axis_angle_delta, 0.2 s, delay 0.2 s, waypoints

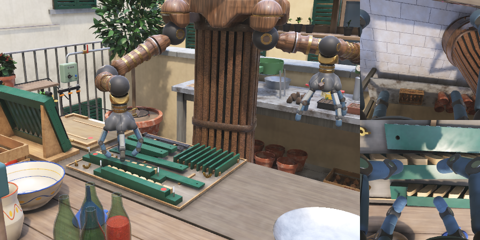R 762 -195 93, 0 0 -100, 83 55 0, 82, tips 0 -51 179, 51 0 179, 0 51 178, -51 0 179. L 395 549 244, 0 0 -100, 63 -77 0, 195, tips 0 110 179, 110 0 179, 0 -110 179, -110 0 179. Base. Camera 2085 583 728, -89 -35 -31, -37 93 1

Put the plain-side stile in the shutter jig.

right position: -1.3 0.6 -1.5; rotation: 0.53 -0.72 0.45 0.1; gripper: 8.2; thumb: 0.0 -0.1 0.0; index: 0.1 0.0 0.0; middle: -0.1 0.0 0.0; ring: -0.1 0.1 0.0
left position: 0.0 0.1 -0.1; rotation: -0.68 -0.07 -0.73 0.7
base: 0.0 0.0 0.0
